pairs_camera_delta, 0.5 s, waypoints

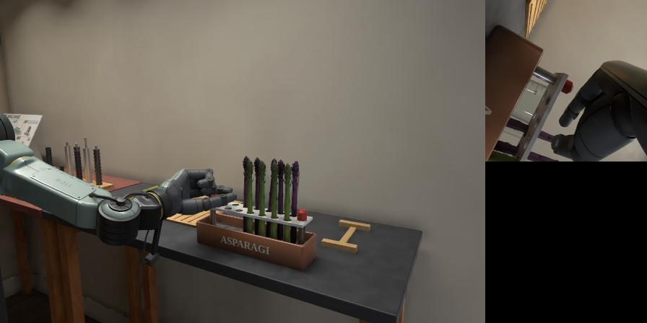R -37 75 813, 96 -3 28, -27 -35 90, 4, tips 19 39 148, 21 73 150, 8 52 89, -13 48 79. Base. Camera 354, 0 -98 -18

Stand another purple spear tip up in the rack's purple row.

position x=-30 y=-29 z=+45 rotation rx=-10.2 ry=-10.5 rz=+12.6 grip=-2 thumb thumb_x=+0 thumb_y=+0 thumb_z=+0 index index_x=+0 index_y=+0 index_z=+0 middle middle_x=+0 middle_y=+0 middle_z=+1 ring ring_x=+0 ring_y=+0 ring_z=+1 | base forward=+0 left=+0 turn_left=+0.0
